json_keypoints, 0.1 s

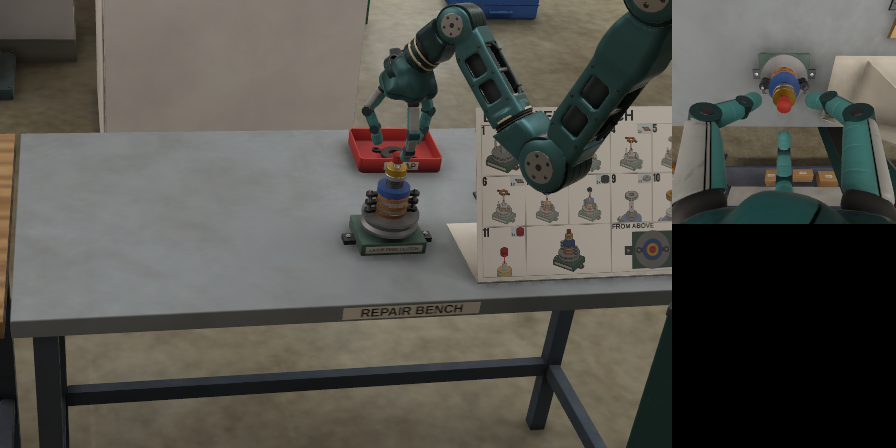R 476 -38 201, 0 0 -100, -96 -29 0, 59, tips 0 -38 153, 32 19 153, -33 19 153. Base. Camera -338 1473 1087, 44 -72 -53, -82 -57 9
{"arm": {"points": [475.7, -38.1, 321.3, 514.0, -26.8, 201.4, 438.4, -49.7, 201.1], "thumb": [0.0, -38.4, 152.9], "index": [32.4, 18.7, 152.8], "middle": [-32.6, 18.8, 152.7]}, "base": [0.0, 0.0, 0.000]}

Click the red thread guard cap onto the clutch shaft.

{"arm": {"points": [448.8, -35.7, 361.8, 502.2, -22.5, 244.9, 411.2, -50.2, 239.1], "thumb": [0.0, -46.2, 152.3], "index": [39.6, 23.4, 152.1], "middle": [-39.9, 22.5, 152.4]}}
